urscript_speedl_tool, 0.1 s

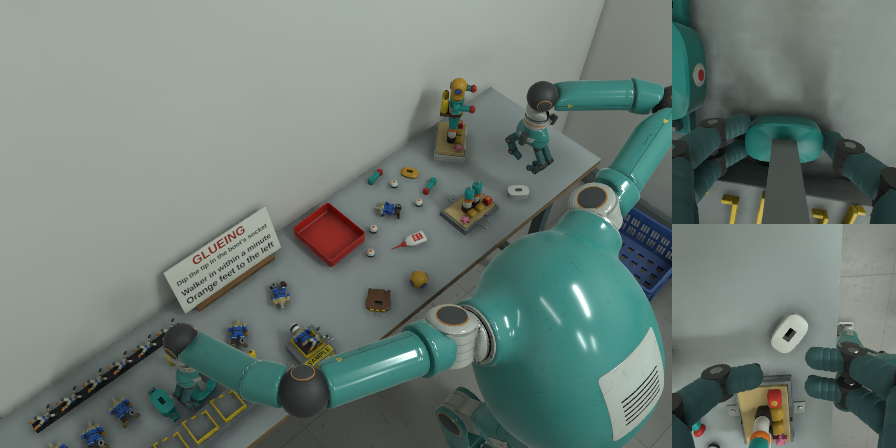R 457 1355 1218, 1 100 0, 65 -1 -76, 29, tips 0 -24 130, 12 23 131, -12 22 130. L -348 1455 640, 0 100 1, 64 -1 77, 56, tips 0 38 146, 12 -34 147, -12 -36 147. Base. Camera 1475, -3 80 60, 100 3 0

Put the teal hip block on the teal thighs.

speedl(in_tool([0.000, 0.000, 0.000, 0.00, 0.00, 0.00]), a=5) # right
rq_move(196) # right
set_thumb([0.000, 0.000, 0.000]) # right
set_index([0.000, 0.000, 0.000]) # right
set_middle([0.000, 0.000, 0.000]) # right
speedl(in_tool([0.000, 0.000, -0.010, 0.00, 0.00, 0.00]), a=5) # left
rq_move(177) # left
set_thumb([0.000, -0.039, 0.000]) # left
set_index([0.000, 0.032, 0.001]) # left
set_middle([0.000, 0.021, 0.000]) # left
set_base([0.000, 0.000, 0.00])
